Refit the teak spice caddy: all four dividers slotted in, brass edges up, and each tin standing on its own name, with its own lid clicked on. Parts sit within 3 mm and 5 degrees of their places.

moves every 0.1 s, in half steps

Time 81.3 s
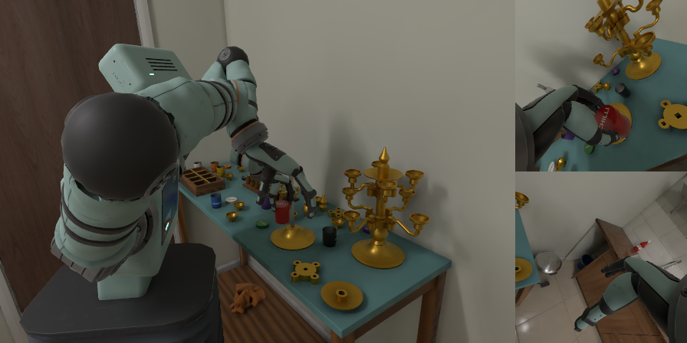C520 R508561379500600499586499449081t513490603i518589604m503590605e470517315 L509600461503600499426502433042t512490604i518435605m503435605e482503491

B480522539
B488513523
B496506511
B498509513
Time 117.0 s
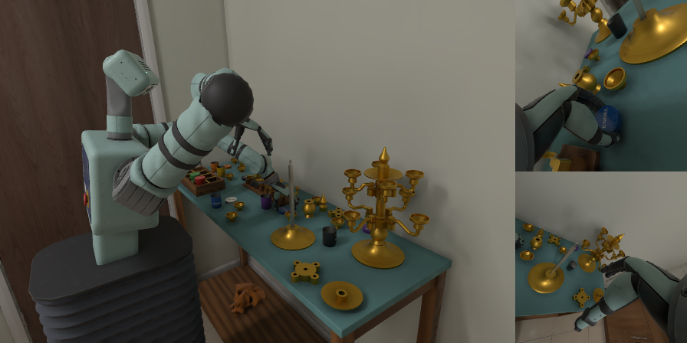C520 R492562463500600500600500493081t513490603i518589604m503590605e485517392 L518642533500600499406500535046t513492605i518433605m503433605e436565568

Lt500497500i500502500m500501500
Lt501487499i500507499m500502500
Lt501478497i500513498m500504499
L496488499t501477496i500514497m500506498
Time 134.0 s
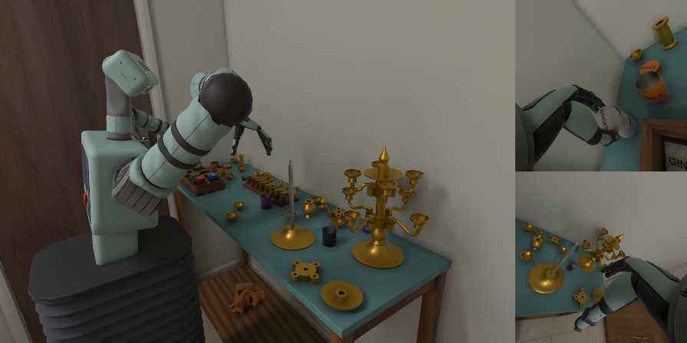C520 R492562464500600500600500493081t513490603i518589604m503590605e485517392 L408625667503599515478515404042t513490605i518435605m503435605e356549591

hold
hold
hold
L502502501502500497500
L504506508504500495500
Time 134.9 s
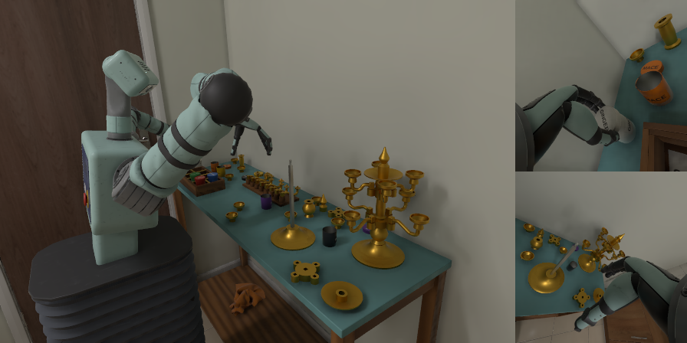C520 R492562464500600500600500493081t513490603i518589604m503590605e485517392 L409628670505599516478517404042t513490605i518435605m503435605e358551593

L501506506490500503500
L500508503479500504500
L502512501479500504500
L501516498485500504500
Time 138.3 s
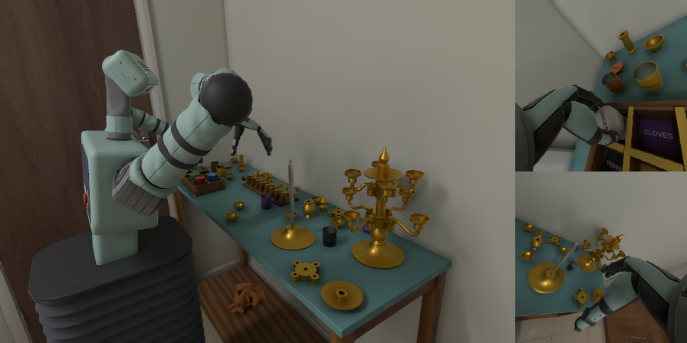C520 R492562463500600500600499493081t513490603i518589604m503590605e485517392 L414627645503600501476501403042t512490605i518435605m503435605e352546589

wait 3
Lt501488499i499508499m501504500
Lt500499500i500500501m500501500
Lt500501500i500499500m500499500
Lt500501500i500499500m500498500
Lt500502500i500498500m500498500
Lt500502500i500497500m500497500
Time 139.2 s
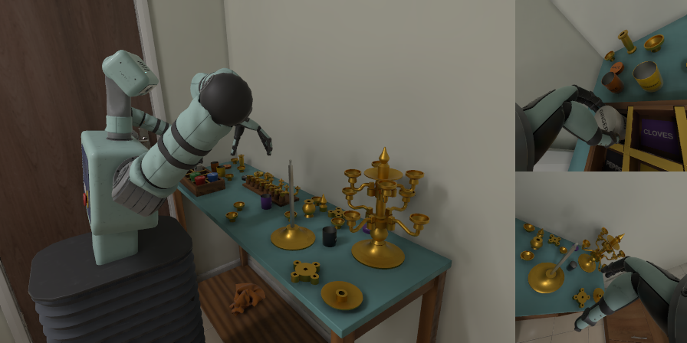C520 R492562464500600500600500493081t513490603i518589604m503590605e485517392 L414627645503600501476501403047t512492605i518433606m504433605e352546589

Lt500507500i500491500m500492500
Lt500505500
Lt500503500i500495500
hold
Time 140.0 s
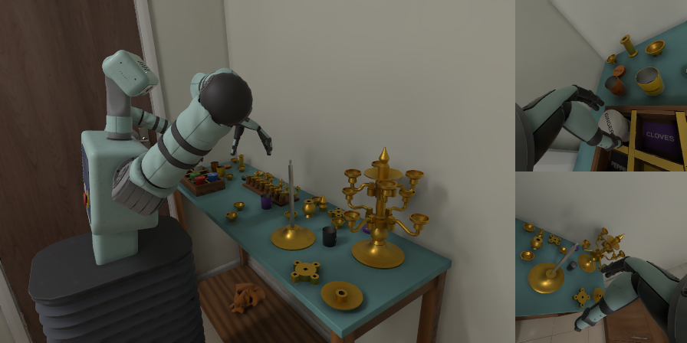C520 R492562464501600500600499493081t513490603i518589604m503590605e485517392 L416622645503600501476501403060t512497605i518425606m503425605e351545589

L576482479502508501500e552500517
L592502477499510502500e567504520
L598512476499512502500
L598518473500512500500
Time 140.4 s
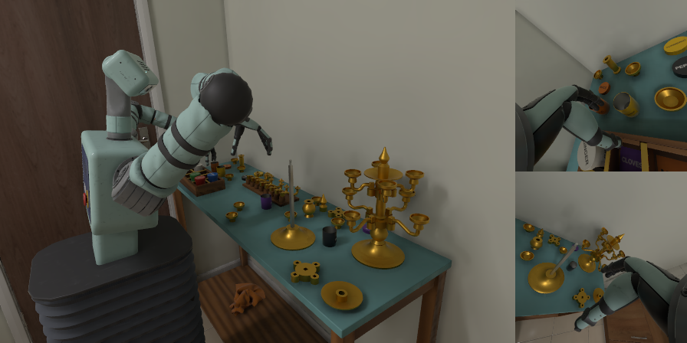C520 R492562464500600500600500493081t513490603i518589604m503590605e485517392 L435622641501600500469500405060t512497605i518425606m503425605e364546593

L598516473502512501500
L598514473502512501500
L599516472500512500500
L599516474500512500500
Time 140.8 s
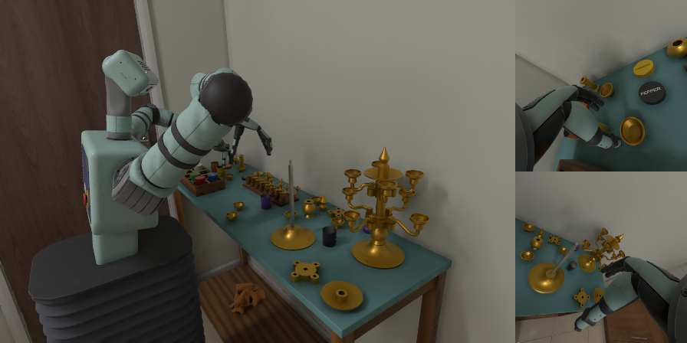C520 R492562464501600500600499493081t513490603i518589604m503590605e485517392 L457627636500600500460500408060t512497605i518425606m503425605e382551595

L595516476501512498500
L587520478503510500500e581524486
L563524482503508500500
L530524490
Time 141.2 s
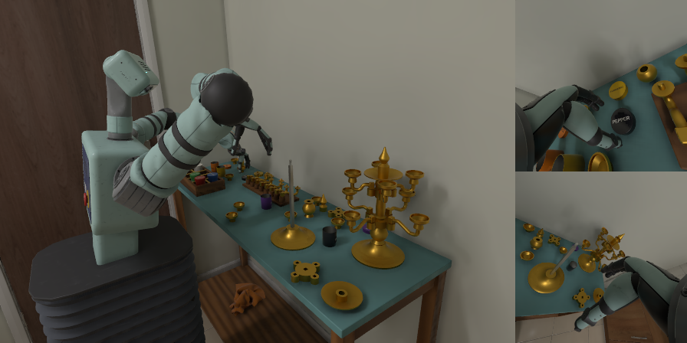C520 R492562464500600500600500493081t513490603i518589604m503590605e485517392 L476632631500600500453500412060t512497605i518425606m503425605e398557593

L506520495
hold
L497498500500500500500
hold
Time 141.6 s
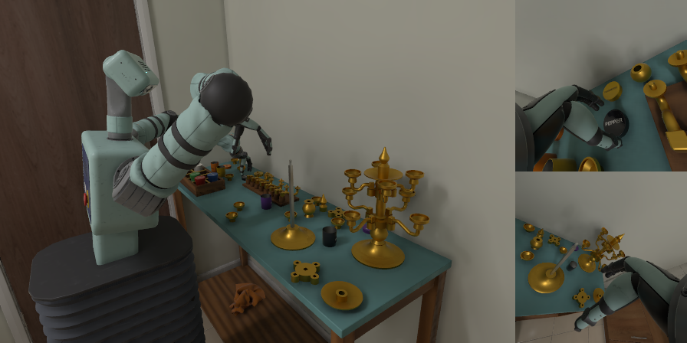C520 R492562463501600500600499493081t513490603i518589604m503590605e485517392 L477635631500600500453500412060t512497605i518425606m503425605e400559592

hold
hold
L498512499
L497526500
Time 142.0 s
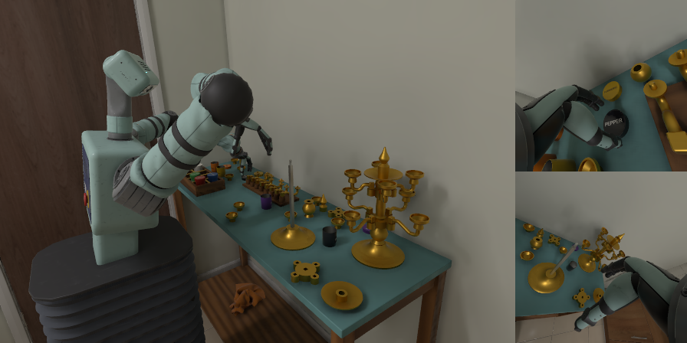C520 R492562463500600500600500493081t513490603i518589604m503590605e485517392 L477636631500600500453500412060t512497605i518425606m503425605e400560592

L497528500
L498524499
L498512499
L498502499
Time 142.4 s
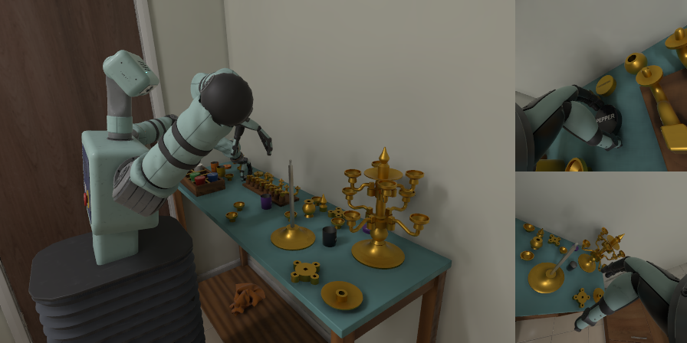C520 R492562464500600500600500493081t513490603i518589604m503590605e485517392 L477642631500600500453500412060t512497605i518425606m503425605e402563592

hold
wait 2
Lt501496500i500503500m500505500
hold
Lm500505500
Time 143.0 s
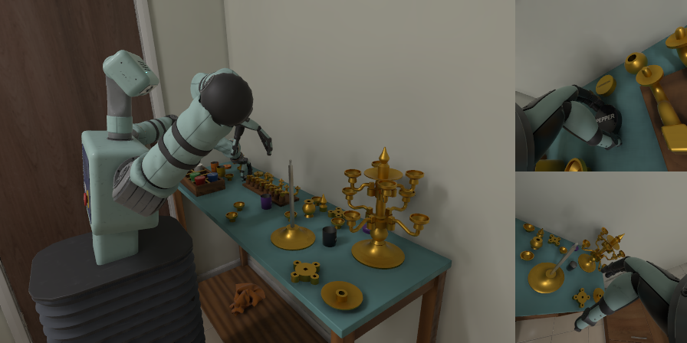C520 R492562463500600500600500493081t513490603i518589604m503590605e485517392 L477642632500600500453500412055t513495605i518427606m504428605e402563592

Lt500496500i500503500m500505500
Lt500496500i500503500m500505500
Lt500496500i500503500m500505500
Lt500496500i500504500m500505500
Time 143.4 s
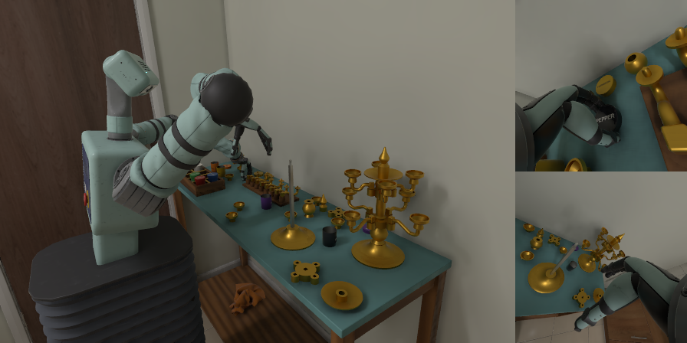C520 R492562463500600500600500493081t513490603i518589604m503590605e485517392 L477642631500600500453500412047t513491605i518430606m504433605e402563592

Lt500501500i500504500m499500500
Li500504500m500499500
Li500505500m500499500
Lt500496500i500503500m500502500
Lt501487499i500507499m500505499
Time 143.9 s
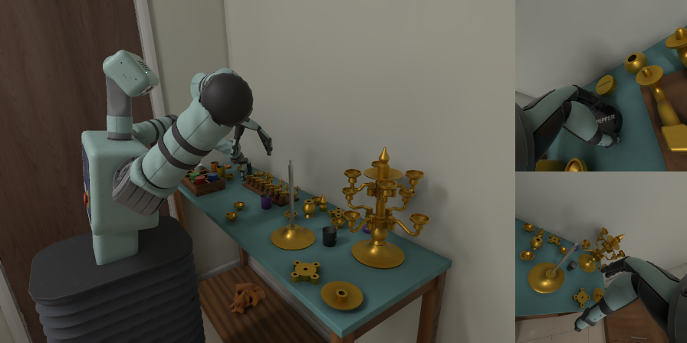C520 R492562463500600500600500493081t513490603i518589604m503590605e485517392 L477642632500600500453500412047t513493605i518434606m503433605e402563592

Lt501478497i499511498m500508499
Lt501477496i499514497m500507498
L497486498t501476496i499516497m501509498
L495468496
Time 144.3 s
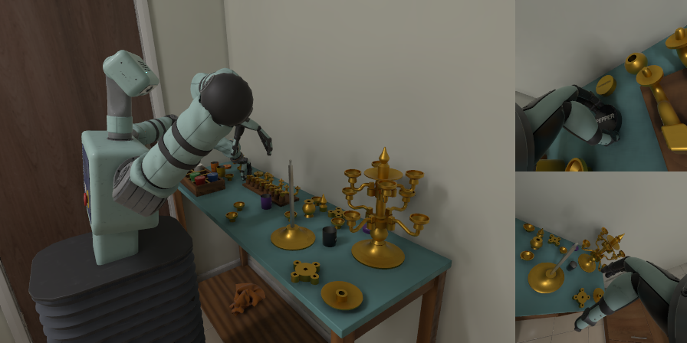C520 R492562463500600500600500493081t513490603i518589604m503590605e485517392 L476641631500600500453500412042t513490605i518435606m503435605e401563592

L476452495501502498500
L443448490501506498500t502476495
L418448486501508498500
L406450485503510500500e404454508
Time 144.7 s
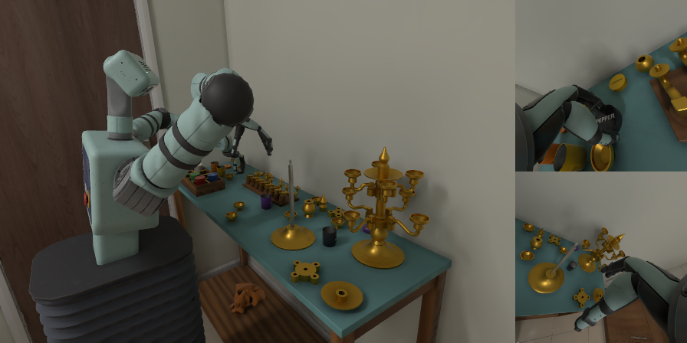C520 R492562463500600500600500493081t513490603i518589604m503590605e485517392 L466631630501600502450502414042t513490605i518435606m504436605e387555595

L405452484503510500500e402460501
L406456482501510498500e399466492
L406456485501510498500e402468484
L406456485501510498500
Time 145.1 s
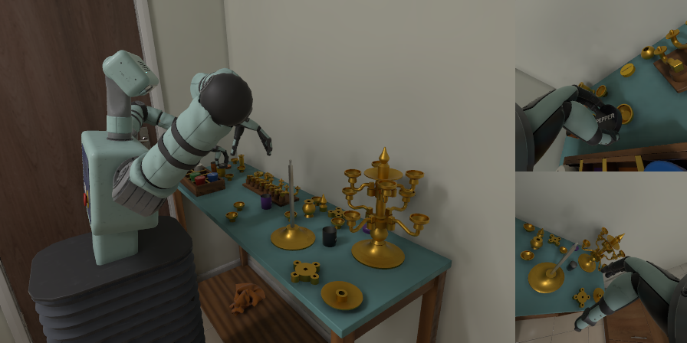C520 R492562464500600500600500493081t513490603i518589604m503590605e485517392 L446622627503600504443506418042t513490605i518435606m504436605e365546593

L405454484501510498500
L405454484501510498500
L416458485501508498500
L437468488502506501500
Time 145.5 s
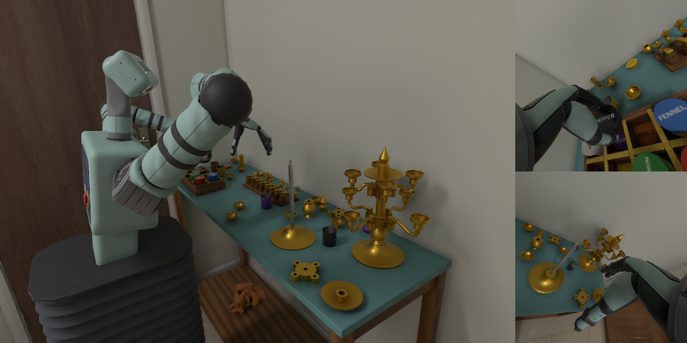C520 R491562463500600500600500493081t513490603i518589604m503590605e485517392 L426612624506600506438508422042t513490604i518435606m504436605e343542584

L460480493
L482490497499502502500
hold
hold
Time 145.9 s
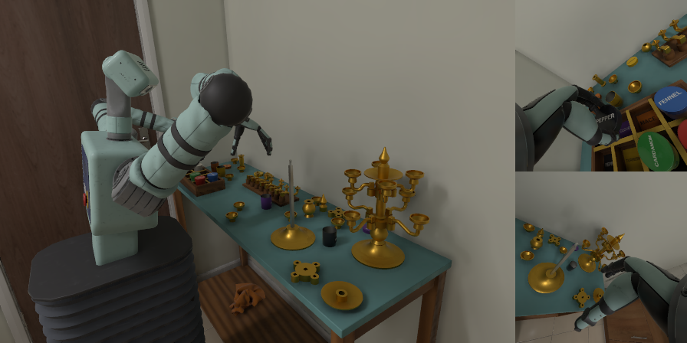C520 R492562464500600500600500493081t513490603i518589604m503590605e485517392 L421610623505600506436508423042t513490604i518435606m504436605e338541581

hold
L498496496 B500498500
B500494500
B500487500
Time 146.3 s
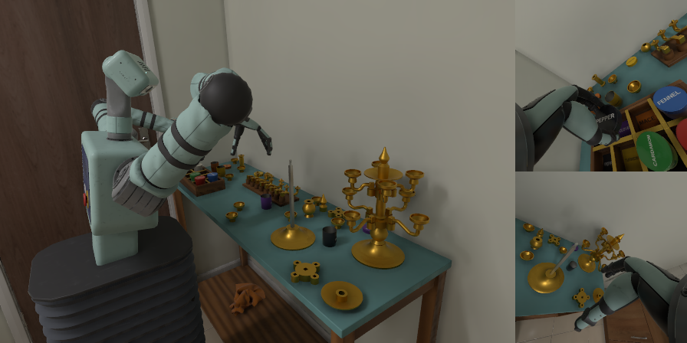C520 R492561463501600499600499493081t513490603i518589604m503590605e486517391 L421611622505600506436508423042t513490604i518435606m504436605e339541580

B500479500
B500472500
B500466500
B500460501
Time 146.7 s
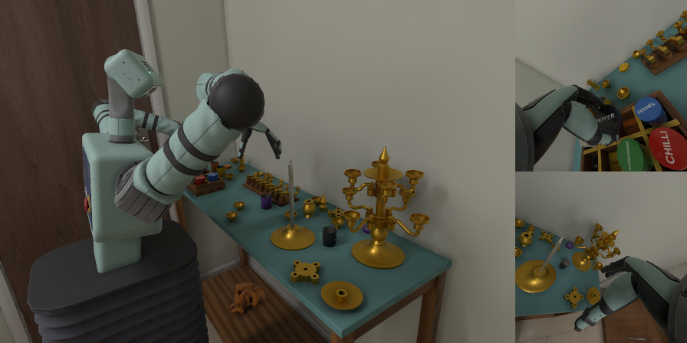C520 R498562453500600500600500493081t513490603i518589604m503590605e492517381 L428610612505600506436508423042t513490604i518435606m504436605e345541570

B500454501
B500448501
B500444500
B500440500
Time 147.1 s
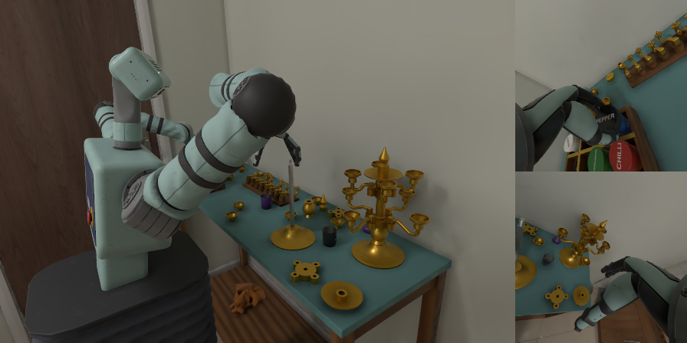C520 R510562434501600500600499493081t513490603i518589604m503590605e504517362 L439610593505600506437508423042t513490604i518435606m504436605e356541551

B501436501
B501433501
B500430501
B500429501
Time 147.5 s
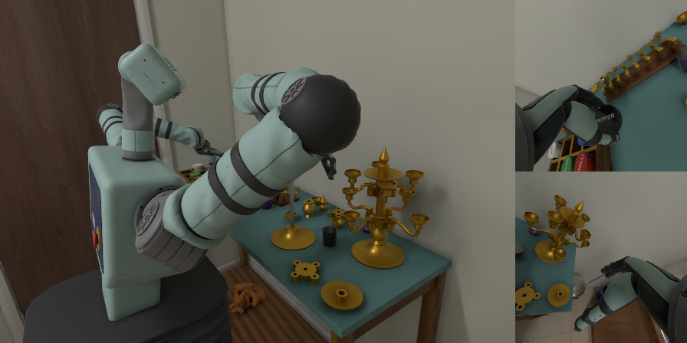C520 R525562409500600500600500493081t513490603i518589604m503590605e519517338 L454610568505600506437507423042t513490604i518435606m504436605e371541526

B500429501
B500429500
B500429500
B500430501
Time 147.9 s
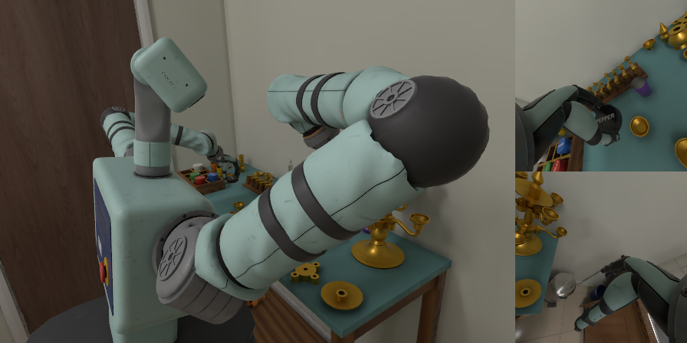C520 R541562382500600500600499493081t513490603i518589604m503590605e536517311 L470610541505600506437508423042t513490604i518435606m504436605e387541499

B500433501
B500436501
B500439501
B500443501
